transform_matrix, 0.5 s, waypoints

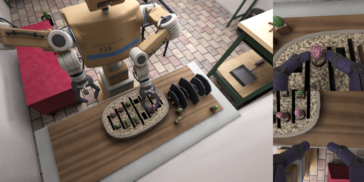R 367 -249 222, 24 0 -97, 0 -100 0, 31, tips 0 -24 146, 0 24 147. L 523 33 120, 66 1 -75, 0 -100 -1, 24, tips 0 20 146, 0 -21 146. Base. Camera 725 -198 872, -40 23 -89, 46 89 3
right matrix: 0.970 0.002 0.245 0.367 0.002 -1.000 0.001 -0.249 0.245 0.000 -0.970 0.222; gripper: 0.031; thumb: 0.000 -0.024 0.146; index: 0.000 0.024 0.147
left matrix: 0.753 0.002 0.658 0.523 -0.003 -1.000 0.007 0.033 0.658 -0.007 -0.753 0.120; gripper: 0.024; thumb: 0.000 0.020 0.146; index: 0.000 -0.021 0.146
base: 0.000 0.000 0.000

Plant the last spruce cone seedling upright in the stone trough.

right matrix: 0.970 0.002 0.245 0.367 0.002 -1.000 0.001 -0.249 0.245 -0.001 -0.970 0.222; thumb: 0.000 -0.023 0.146
left matrix: 0.759 0.002 0.651 0.523 -0.001 -1.000 0.004 0.032 0.651 -0.004 -0.759 0.092; gripper: 0.009; thumb: 0.000 0.017 0.145; index: 0.000 -0.017 0.145
